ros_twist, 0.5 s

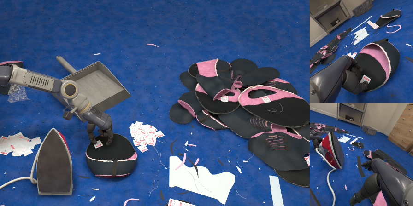R 357 9 179, 1 37 -93, 93 34 14, 96, tips 15 -12 123, 21 106 124, 4 106 125, -13 107 122, -28 104 102. L 425 473 19, 14 -8 -99, -86 -51 -8, 20, tips 15 -23 124, 15 -71 125, 6 -43 75, -10 -40 66, -21 -39 60. Camera 1309 -455 1407, -43 60 -68, 78 63 6

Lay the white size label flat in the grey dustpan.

right_twist: {linear: {x: 0.000, y: 0.000, z: 0.000}, angular: {x: 0.00, y: 0.00, z: 0.00}}
right_gripper: {position: 0.096}
right_thumb: {thumb_x: 0.000, thumb_y: 0.000, thumb_z: 0.000}
right_index: {index_x: 0.000, index_y: 0.000, index_z: 0.000}
right_middle: {middle_x: 0.000, middle_y: 0.000, middle_z: 0.000}
right_ring: {ring_x: 0.000, ring_y: 0.000, ring_z: 0.000}
right_little: {little_x: 0.000, little_y: 0.000, little_z: 0.000}
left_twist: {linear: {x: -0.049, y: -0.003, z: 0.000}, angular: {x: -0.06, y: -0.02, z: 0.00}}
left_gripper: {position: 0.021}
left_thumb: {thumb_x: 0.000, thumb_y: -0.001, thumb_z: 0.002}
left_index: {index_x: 0.000, index_y: 0.000, index_z: 0.000}
left_middle: {middle_x: 0.000, middle_y: 0.000, middle_z: 0.000}
left_ring: {ring_x: 0.000, ring_y: 0.000, ring_z: 0.000}
left_little: {little_x: 0.000, little_y: 0.000, little_z: 0.000}
